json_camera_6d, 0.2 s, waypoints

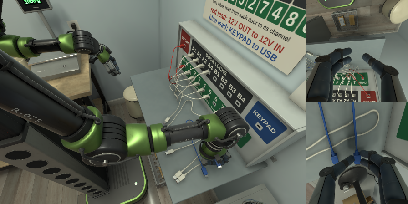R 253 234 575, 42 62 66, 88 -46 -13, 11, tips 0 -13 145, 12 15 146, -12 14 147. L -199 -174 802, 42 55 72, -10 -76 64, 24, tips 0 21 146, 12 -20 146, -12 -20 146. Base. Camera 657, -5 -64 -76
{"right": {"position": [0.253, 0.234, 0.575], "rotation": [-0.221, -0.634, 0.741, 0.879, -0.458, -0.130], "gripper": 0.011, "thumb": [0.000, -0.013, 0.145], "index": [0.012, 0.015, 0.146], "middle": [-0.012, 0.014, 0.147]}, "left": {"position": [-0.199, -0.174, 0.802], "rotation": [-0.902, 0.342, 0.263, -0.100, -0.759, 0.643], "gripper": 0.024, "thumb": [0.000, 0.021, 0.146], "index": [0.012, -0.020, 0.146], "middle": [-0.012, -0.020, 0.146]}, "base": [0.000, 0.000, 0.000]}

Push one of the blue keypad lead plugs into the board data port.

{"right": {"position": [0.256, 0.203, 0.571], "rotation": [-0.632, -0.394, 0.667, 0.587, -0.806, 0.080], "gripper": 0.000, "thumb": [0.000, 0.002, 0.138], "index": [0.012, 0.002, 0.141], "middle": [-0.012, 0.000, 0.141]}, "left": {"position": [-0.199, -0.174, 0.803], "rotation": [-0.902, 0.343, 0.263, -0.101, -0.759, 0.644], "gripper": 0.024, "thumb": [0.000, 0.021, 0.146], "index": [0.012, -0.020, 0.146], "middle": [-0.012, -0.020, 0.146]}, "base": [0.000, 0.000, 0.000]}
